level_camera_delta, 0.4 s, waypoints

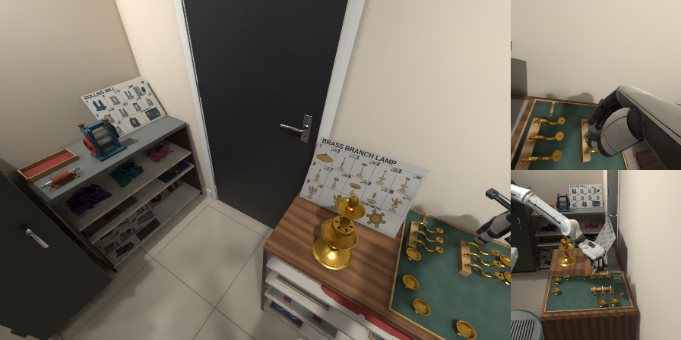R 742 641 393, -8 99 14, 87 0 49, 17, tips 22 47 177, 34 86 178, 9 86 178, -14 57 94, -31 56 85. Base. Camera 1591, 0 67 75, 100 0 0

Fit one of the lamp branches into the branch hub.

R603573516506444500500t500499500i500500500m500500500r500500499l500500500 B500500500
